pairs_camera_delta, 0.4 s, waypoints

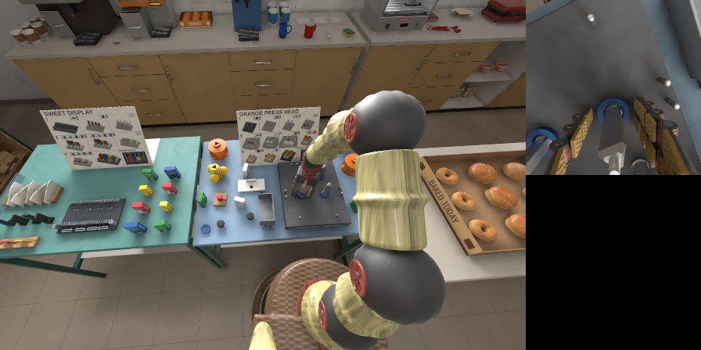R 188 87 969, 0 54 84, -95 -27 17, 60. Base. Camera 930, 0 -53 -84

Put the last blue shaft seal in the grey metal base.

position x=-5 y=+0 z=-29 rotation rx=+0.2 ry=-0.2 rz=+0.2 grip=+6
